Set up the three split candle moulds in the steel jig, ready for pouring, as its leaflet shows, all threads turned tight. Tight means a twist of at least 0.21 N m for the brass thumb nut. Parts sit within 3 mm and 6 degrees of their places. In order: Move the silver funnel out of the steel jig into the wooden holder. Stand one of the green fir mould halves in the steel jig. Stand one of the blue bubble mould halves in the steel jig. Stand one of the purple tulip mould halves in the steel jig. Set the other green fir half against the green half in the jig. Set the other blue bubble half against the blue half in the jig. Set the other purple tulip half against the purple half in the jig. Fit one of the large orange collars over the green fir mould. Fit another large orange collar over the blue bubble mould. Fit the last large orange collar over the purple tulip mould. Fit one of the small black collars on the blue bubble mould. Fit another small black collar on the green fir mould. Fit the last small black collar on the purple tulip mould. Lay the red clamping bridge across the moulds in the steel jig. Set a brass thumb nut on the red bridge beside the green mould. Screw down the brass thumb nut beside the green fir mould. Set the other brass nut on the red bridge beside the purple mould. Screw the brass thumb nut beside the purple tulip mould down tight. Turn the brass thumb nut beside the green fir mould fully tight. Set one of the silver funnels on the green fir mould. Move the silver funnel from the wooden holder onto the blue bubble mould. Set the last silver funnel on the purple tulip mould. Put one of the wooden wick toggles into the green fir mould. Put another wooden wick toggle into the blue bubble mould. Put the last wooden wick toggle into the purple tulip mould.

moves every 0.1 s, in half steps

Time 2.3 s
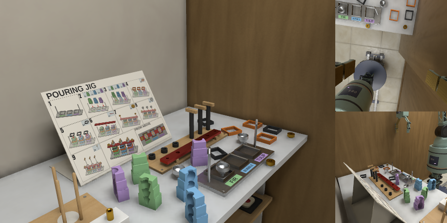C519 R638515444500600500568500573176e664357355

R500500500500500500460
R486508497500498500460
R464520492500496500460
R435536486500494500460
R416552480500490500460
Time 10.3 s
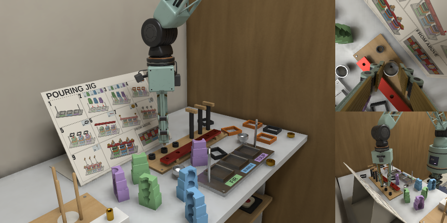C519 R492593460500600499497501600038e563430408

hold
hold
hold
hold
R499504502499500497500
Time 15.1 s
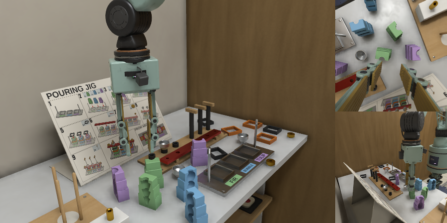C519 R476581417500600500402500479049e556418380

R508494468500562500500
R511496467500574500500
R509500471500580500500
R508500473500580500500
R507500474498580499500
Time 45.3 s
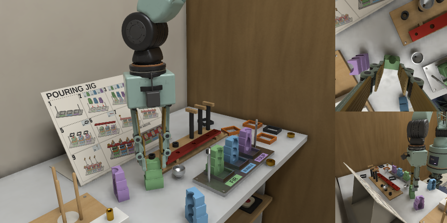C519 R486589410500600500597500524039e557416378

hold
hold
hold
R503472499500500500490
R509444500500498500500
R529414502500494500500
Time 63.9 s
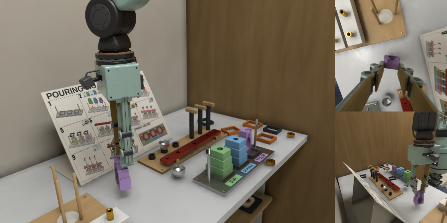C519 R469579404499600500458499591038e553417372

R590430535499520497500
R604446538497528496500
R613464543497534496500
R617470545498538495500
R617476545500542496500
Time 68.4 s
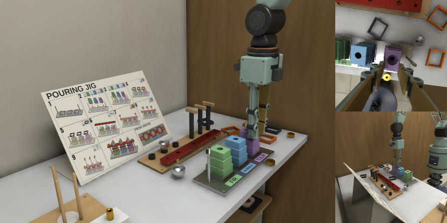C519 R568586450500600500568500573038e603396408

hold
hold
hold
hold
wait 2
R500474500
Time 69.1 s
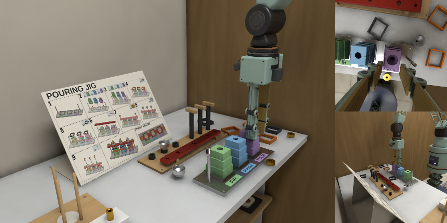C519 R568586449500600500568500573048e603396408

R501448503
R507430508500494500500
R513436518498484499500
R518456530498472499500
R522480539498460499500
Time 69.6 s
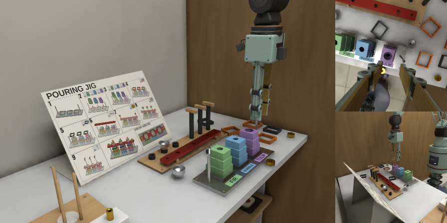C519 R571571454500600500556500583048e611388403

R526508548500446500500
R532526551500434500528
R533540549501428498500
R529544547503428499500
R525546546503428499500
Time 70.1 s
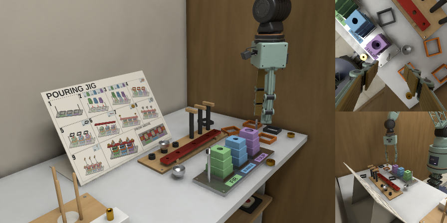C519 R579579467500600499497501600076e614394414

R528550545503428499500
R530556550502428501500
R532556551502430501500
R532556551503438499500
R527552546504450500500
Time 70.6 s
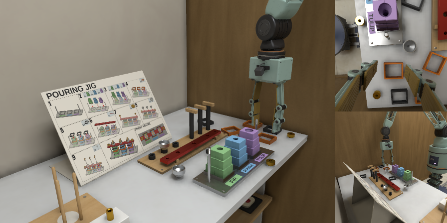C519 R587593480500600498439501579076e615406429

R522542535504468500500
R515532522503484499500
R506516510503494499500
hold
hold
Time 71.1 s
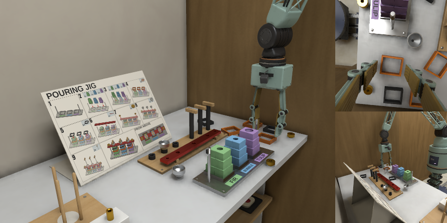C519 R589599485500600499430501571076e616411435

hold
R499518502
R500532500
R500534500
R500520500502500501500
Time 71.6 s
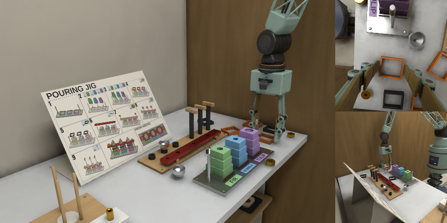C519 R589605485500600499430501571076e614415437

R499510502
R500508500
hold
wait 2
R500500500500500500482
hold
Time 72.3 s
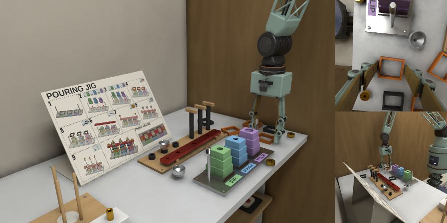C519 R589606485500600500430500571076e614416438

hold
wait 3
R500500500500500500492
hold
hold
R498472499
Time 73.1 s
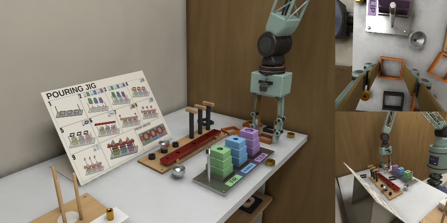C519 R589606485500600500430500571064e614416438

R497440496
R494406490
R487392486
R478388474
R466394461
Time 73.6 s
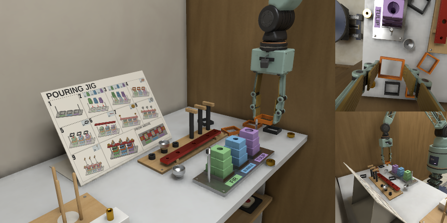C519 R587582482499600501430499571064e618399423

R453410448496498498500
R444424436
R432446425
R425462416497498501500
R419482411
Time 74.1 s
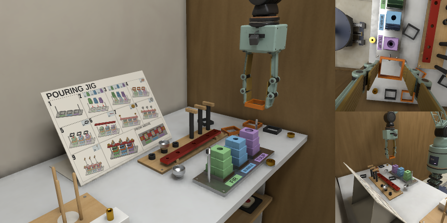C519 R571564464501600502429499571064e614387404

R419494406496496503500
R416506407
R417508405
R417514405496498503500
R419520406
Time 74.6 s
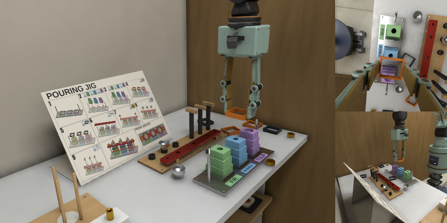C519 R549564439501600502428499569064e601386390

R422536413496498503500
R433554423
R451574444
R469582465
R486572483
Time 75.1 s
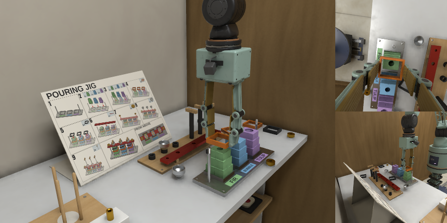C519 R534577423501600501427500569064e584395386

R497550494
R500526500
hold
hold
hold
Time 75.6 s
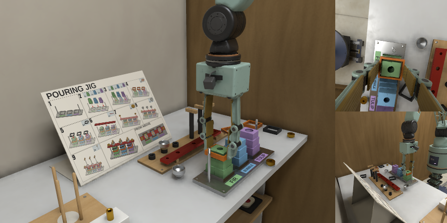C519 R533586422500600500427500569064e581399389

hold
R501502498
R501506498
R500508500
R500510500
R500510500
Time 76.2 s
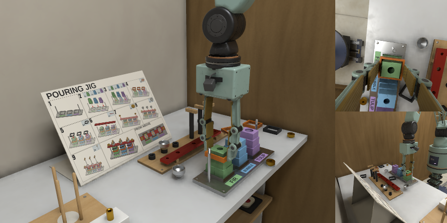C519 R533588422500600500427500569064e580400389

R500510500
R500512500
R500512500
R500510500
R500508500
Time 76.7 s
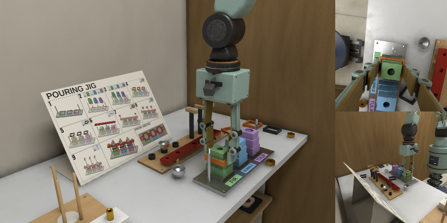C519 R533591422500600500427500569064e579401390

R500508500
R500510500
R500510500
R500510500
R500510500
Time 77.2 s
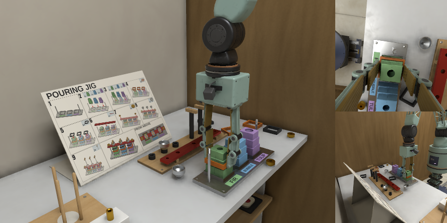C519 R533593422500600500427500569064e577403391

R500508500
R500506500
hold
hold
R500502500501500498510
R500502500501500498509
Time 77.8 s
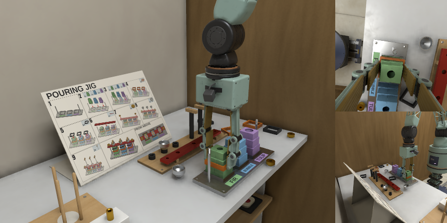C519 R533594422500600500427500569065e577404392

hold
hold
hold
hold
R500470500
R502436501
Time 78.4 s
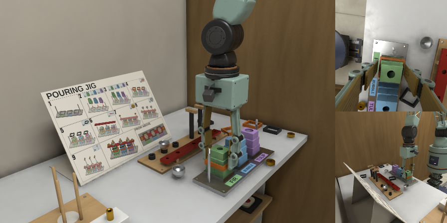C519 R533594422501600500427500569073e577403391

R504404505
R505394516498500499495
R512408541498504499500
R520434565498508499500
R529474590498510499500
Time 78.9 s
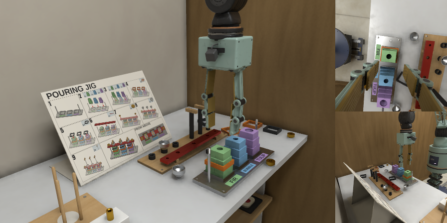C519 R536569429500600500429500570068e592390386

R536502610498514499500
R540526619500518500500
R540540619503520499500
R539546617503522499500
R537550617503522499500
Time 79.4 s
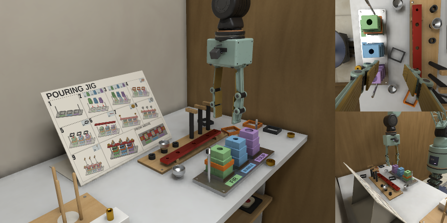C519 R546575459500600498441502581068e597399407

R538550618504522500500
R537550617505520498500
R538548618505518498500
R538550618506516501500
R536552610506514501500
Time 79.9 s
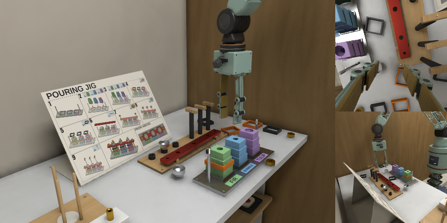C519 R556588491500600498456502590068e600414429

R533554595504512500500
R522552564
R512542536506504501500
R502524513
hold
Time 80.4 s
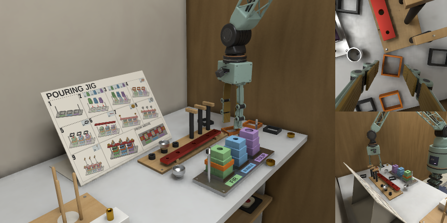C519 R561599506500600498462502592068e602426440

R500500500
hold
R500504500
R500516500
R500530500
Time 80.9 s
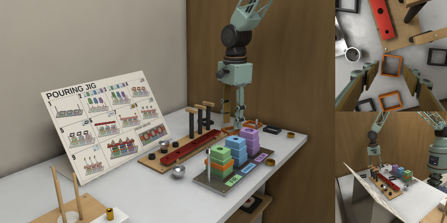C519 R561600506500600500462500592068e602426440

R500532500
R500524500
R500512500
R500506500
R500502500
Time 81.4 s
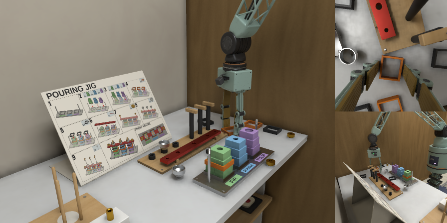C519 R561605506500600500462500592068e601430442

R500502500501500498482
hold
hold
hold
hold
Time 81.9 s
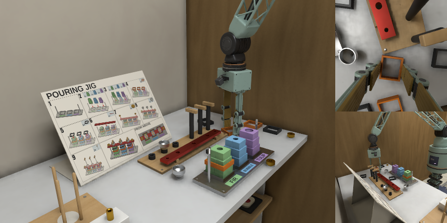C519 R561606506500600500462500592056e600430442

hold
R500500500500500500493
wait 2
R500470500
R499438497
R498410483500504500500
R493406467500510500500
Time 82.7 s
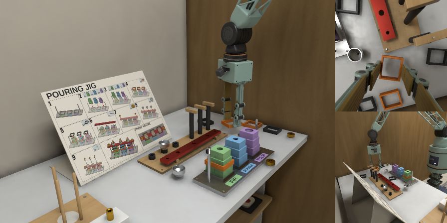C519 R561595504500600501463499593056e603422437

R487412436498522499500
R482426411496536498500
R481446392496550498500
R479458382496562500500
R479468382496568500500
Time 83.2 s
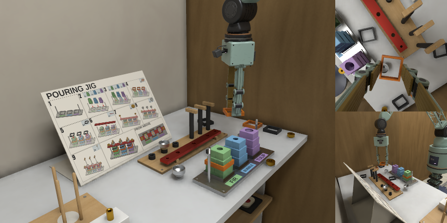C519 R556576481499600503500497600056e603402417

R480474385494570499500
R478476384494568499500
R477480378494566499500
R478494384494556499500
R482516399496544500500
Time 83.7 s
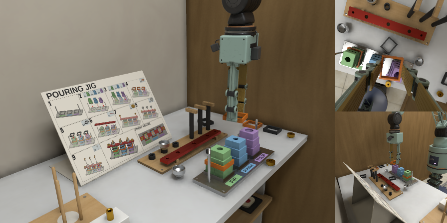C519 R551570450501600502557498582056e600391398

R485544426495528502500
R490566451495516502500
R494570477
R499558490
R501532498
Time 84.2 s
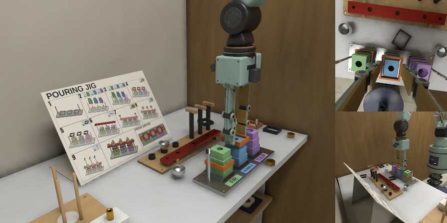C519 R548585438501600500568500573056e591397399

hold
hold
hold
hold
R500504500500502500500
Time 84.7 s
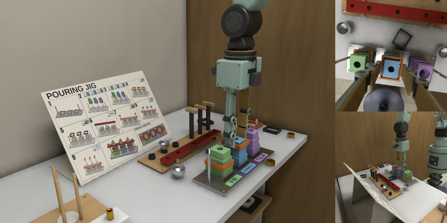C519 R549586438500600500568500573056e591398400

R500506500
R500508500
R500508500
R500510500
R500510500
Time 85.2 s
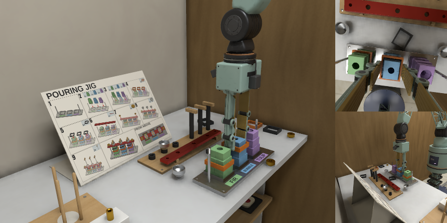C519 R549588438500600499569500573056e590399401

R500510500
R500510500
R500510500
R500510500
R500510500
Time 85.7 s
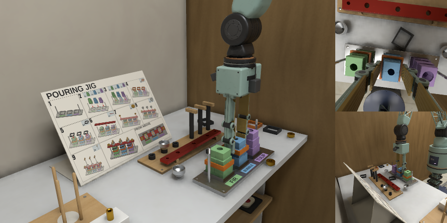C519 R549591438500600500569500573056e588401402

R500510500
R500510500
R500510500
R500510500
R500510500
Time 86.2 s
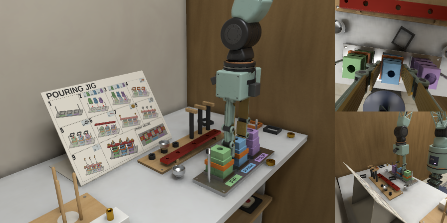C519 R549594438500600500569500573056e587403403

hold
hold
R500502500500500500510
R500502500500500500509
hold
hold
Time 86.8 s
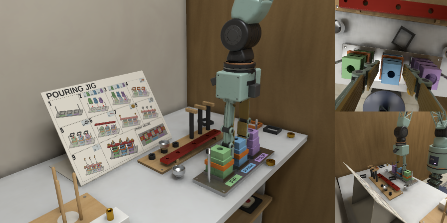C519 R549594438500600500569500573065e587403403

hold
hold
R500474500
R500444500
R503412504
R505400512501504498500
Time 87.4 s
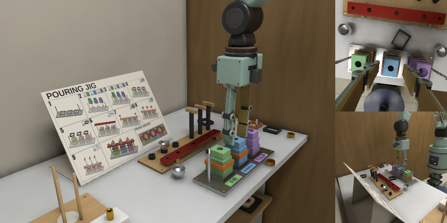C519 R549581438500600500569500573065e592396399

R514408528499510497500
R523430546499516497500
R530464571502528496500
R537490583504540497500
R543514598505550496500
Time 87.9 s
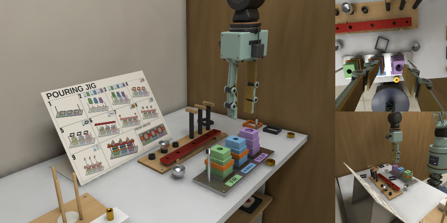C519 R556568455501600501585498553065e603390399

R549532603507558495511
R547542603509564496500
R548546601511568497500
R547548603514570496500
R545548602515570497500
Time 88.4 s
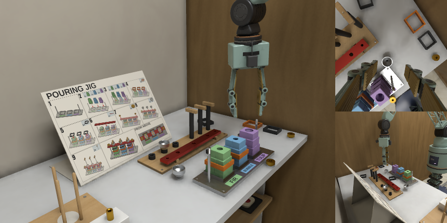C519 R569580482507600504600494494076e606401417

R545548602517568498500
R547548603516564500500
R547548603516560500500
R548546601515554501500
R542544591513542500500
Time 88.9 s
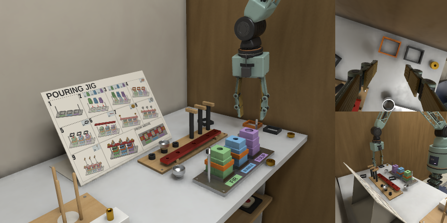C519 R581592509510599509581497442076e609415435

R537538579512530499500
R525532559510520499500
R516524538509510500500
R508514518506504501500
hold
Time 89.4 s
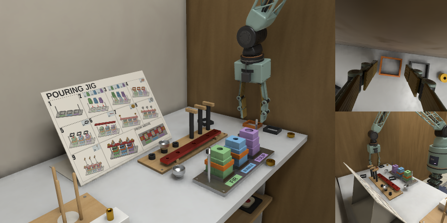C519 R587598520511599511572499431076e612424444

hold
hold
R498516499
R497532501501500498500
R497534501
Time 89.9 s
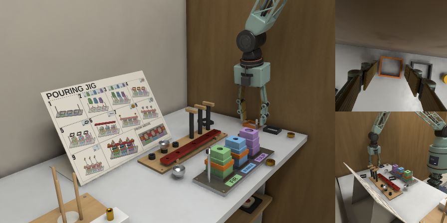C519 R586603520512599512572499431076e610426445

R498522499
R500510500
R500508500
hold
R500500500500500500482
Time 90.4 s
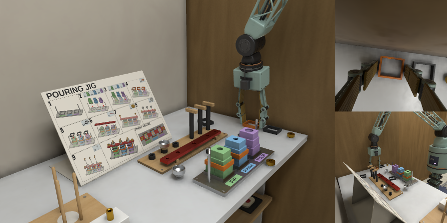C519 R586605520512598512573500431076e609428446

hold
hold
hold
hold
hold
R499472493500500500492
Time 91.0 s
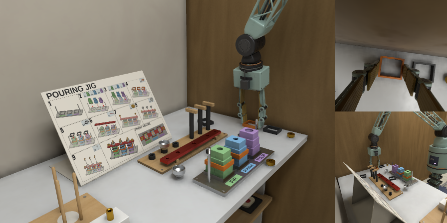C519 R586605520512598512573499431064e609428446

R494442481
R484418453
R474420427
R464426406
R463434396
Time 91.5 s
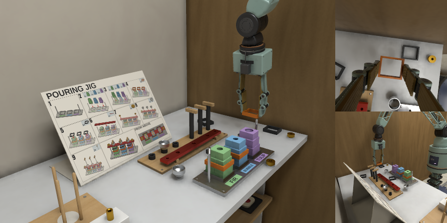C519 R580585503512598515573502431064e609411431

R462440393
R461442391
R461442391
R461446391496500500500
R462456393
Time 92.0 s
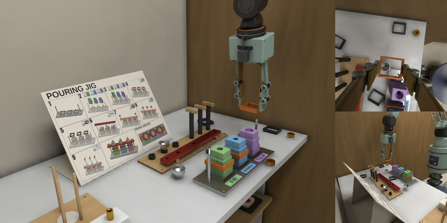C519 R570570474512598515573502431064e606394408

R463474396
R468502408494500499500
R473530424
R481562451
R489580469
